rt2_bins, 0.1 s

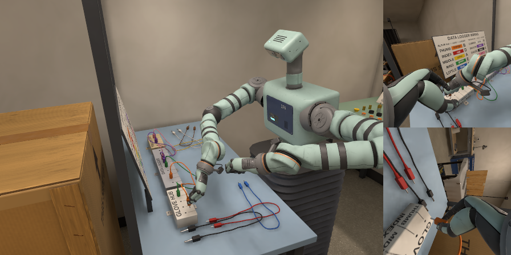R 580 172 922, 61 -17 -77, 26 96 -1, 1, tips 15 28 104, 14 47 105, 6 38 53. L 439 243 1057, 1 -64 -77, -95 25 -21, 14, tips 13 -20 104, 13 -58 105, 5 -36 62. Base. Camera 768 889 1535, -26 -88 -40, -95 30 -5

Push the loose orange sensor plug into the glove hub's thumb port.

0 131 128 125 128 127 128 254 128 128 128 128 128 128 128 128 128 128 128 128 128 128 128 209 128 128 128 128 128 128 128 128 128 128 128 128
